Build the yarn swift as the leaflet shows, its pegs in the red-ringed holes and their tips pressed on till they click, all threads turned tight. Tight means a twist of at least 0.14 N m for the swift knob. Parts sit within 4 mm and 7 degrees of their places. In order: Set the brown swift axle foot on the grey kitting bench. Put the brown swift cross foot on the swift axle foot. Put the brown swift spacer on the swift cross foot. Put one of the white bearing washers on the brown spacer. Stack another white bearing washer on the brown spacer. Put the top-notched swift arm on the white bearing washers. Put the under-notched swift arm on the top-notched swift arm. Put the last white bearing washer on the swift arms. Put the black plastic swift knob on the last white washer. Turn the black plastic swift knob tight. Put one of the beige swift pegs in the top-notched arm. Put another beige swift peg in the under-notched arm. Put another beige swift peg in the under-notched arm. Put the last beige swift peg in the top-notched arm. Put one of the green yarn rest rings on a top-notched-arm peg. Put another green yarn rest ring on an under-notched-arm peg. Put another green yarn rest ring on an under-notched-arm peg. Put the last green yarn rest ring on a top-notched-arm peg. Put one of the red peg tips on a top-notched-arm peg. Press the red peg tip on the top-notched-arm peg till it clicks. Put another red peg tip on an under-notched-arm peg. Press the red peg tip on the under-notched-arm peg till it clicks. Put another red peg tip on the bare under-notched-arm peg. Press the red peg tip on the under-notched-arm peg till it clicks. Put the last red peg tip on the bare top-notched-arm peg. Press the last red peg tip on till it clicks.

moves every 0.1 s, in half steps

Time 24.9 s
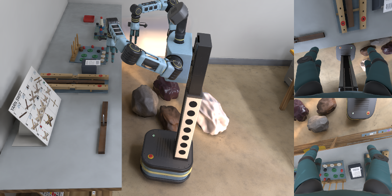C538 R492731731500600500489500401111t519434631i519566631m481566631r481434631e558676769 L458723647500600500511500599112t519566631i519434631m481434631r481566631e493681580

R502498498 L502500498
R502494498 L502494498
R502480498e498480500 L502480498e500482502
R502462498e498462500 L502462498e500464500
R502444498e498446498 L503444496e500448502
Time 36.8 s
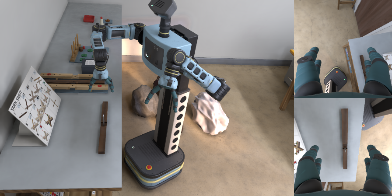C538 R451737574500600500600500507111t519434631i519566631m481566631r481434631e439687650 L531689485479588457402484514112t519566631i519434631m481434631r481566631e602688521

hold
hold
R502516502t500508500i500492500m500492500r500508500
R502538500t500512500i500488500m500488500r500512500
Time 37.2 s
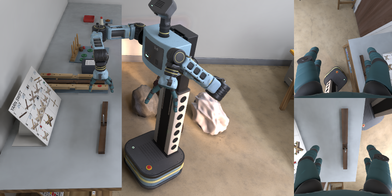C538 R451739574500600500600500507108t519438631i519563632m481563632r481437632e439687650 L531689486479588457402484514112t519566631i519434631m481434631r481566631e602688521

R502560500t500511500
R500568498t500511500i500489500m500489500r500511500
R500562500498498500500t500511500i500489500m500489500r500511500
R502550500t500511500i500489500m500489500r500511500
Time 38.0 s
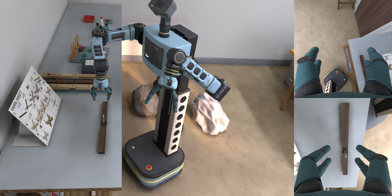C538 R451752573500600500600500508060t519462631i519539632m481539632r481461632e439694649 L531689486479588457402484514112t519566631i519434631m481434631r481566631e602688521

Rt500502499i500498499m500498499r500502499
Rt500518496i500475494m500475494r500525494
Rt500494501i500507501m500507501r500493501
hold
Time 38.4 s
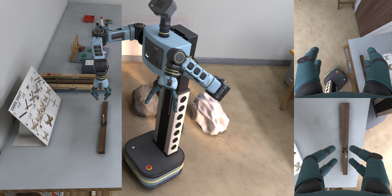C538 R451752573500600500600500508036t519472630i519525630m481525630r481475630e439694649 L531689486479588457402484514112t519566631i519434631m481434631r481566631e602688521

R499498504t500490502
hold
hold
hold
hold
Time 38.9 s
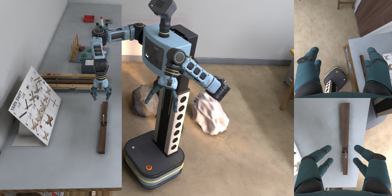C538 R451752573500600500600500508053t519465631i519534631m481534631r481466631e439694649 L531689486479588457402484514112t519566631i519434631m481434631r481566631e602688521

R504522501
R507546497
R511576494
R514594493
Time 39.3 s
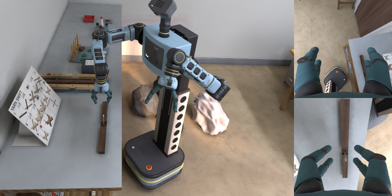C538 R452761572500600500600500508053t519465631i519534631m481534631r481465631e439697648 L531689486479588457402484514112t519566631i519434631m481434631r481566631e602688521

R514604493500498502500
R514602493
R511586494
R509566496
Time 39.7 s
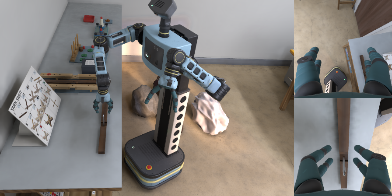C538 R454777571500600500600500508053t519465631i519534631m481534631r481465631e442704645 L531689485479588457402484514112t519566631i519434631m481434631r481566631e602688521

R506540499
hold
hold
hold
hold
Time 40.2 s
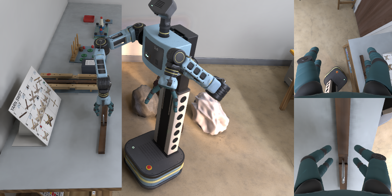C538 R454781570500600500600500508053t519465631i519534631m481534631r481465631e443707644 L531689486479588457402484514112t519566631i519434631m481434631r481566631e602688521

R502522502
R502544502
R502560502
R500560502
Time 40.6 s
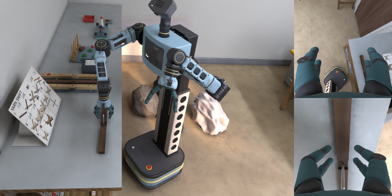C538 R454788570500600500600500508053t519465631i519534631m481534631r481465631e445710643 L531689485479588457402484514112t519566631i519434631m481434631r481566631e602688521

R500550502
R502538502
R501522504
hold
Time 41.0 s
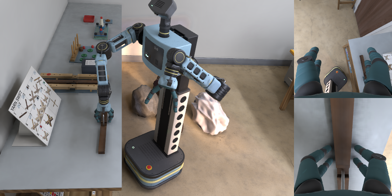C538 R455794570500600500600500508053t519465631i519534631m481534631r481465631e446713642 L531689485479588457402484514112t519566631i519434631m481434631r481566631e602688521

hold
Rt500505500i500495500m500495500r500505500
hold
Rt500505500i500495500m500495500r500505500
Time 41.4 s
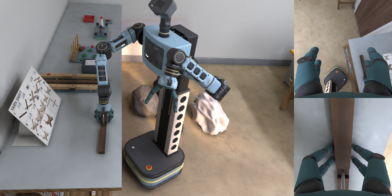C538 R454794570500600500600500508046t519469631i519531631m481531631r481469631e446713642 L531689486479588457402484514112t519566631i519434631m481434631r481566631e602688521

Rt500505500i500495500m500495500r500505500
Rt500505500i500494500m500494500r500505500
Rt500505500i500494500m500494500r500506500
Rt500505500i500494500m500494500r500506500
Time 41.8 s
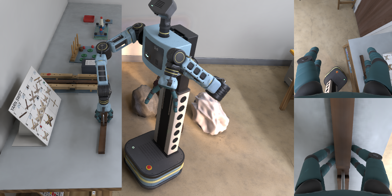C538 R454794570500600500600501508036t519474631i519526631m481526631r481473631e446713642 L531689486479588457402484514112t519566631i519434631m481434631r481566631e602688521

Rt500506500i500494500m500494500r500506500
Rt500501499i500498499m500498499r500502499
Rt500515495i500476491m500476491r500523491
Rt500529487i500458476m500458476r500542476
Rt500537479i500448461m500448461r500552461
hold
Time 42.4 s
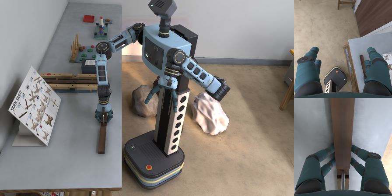C538 R454794570500600500600500508029t519478630i519523631m481523631r481478631e446713642 L531689485479588457402484514112t519566631i519434631m481434631r481566631e602688521

Rr500550462
hold
hold
R502488502
R502474502
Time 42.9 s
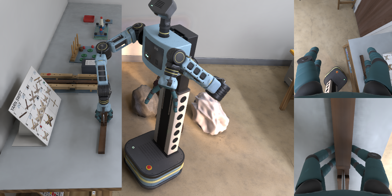C538 R455793570500600500600500508028t519478630i519523631m481523631r481478631e446713643 L531689485479588457402484514112t519566631i519434631m481434631r481566631e602688521

R502454502
R499438504500502498500
R496426511500508498500
R491426523500518500500
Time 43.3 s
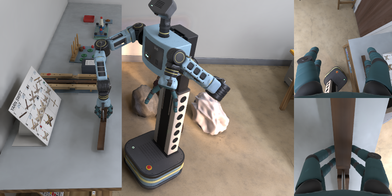C538 R454784571500600501600500506028t519478630i519523631m481523631r481478631e444709644 L531689485479588457402484514112t519566631i519434631m481434631r481566631e602688521

R487448536498530500500
R482476547498538500500
R477498555500544500500
R477508557500546500500
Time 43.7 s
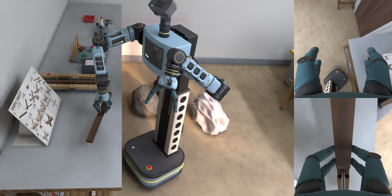C538 R451780578500600500599500484028t519478630i519523631m481523631r481478631e440706651 L531689486479588457402484514112t519566631i519434631m481434631r481566631e602688521

R476512558500546500500
R476512558500546500500
R476512558500548500500
R477512557500548500500
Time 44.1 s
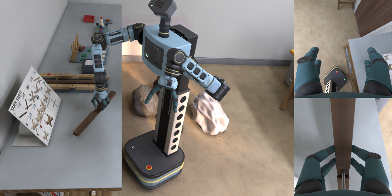C538 R447782588500600500591500458028t519478630i519523631m481523631r481478631e437707660 L531689485479588457402484514112t519566631i519434631m481434631r481566631e602688521

R477512557498546500500
R479514553498542500500
R483522544500534500500e495506536
R488530530500524500500e498506518
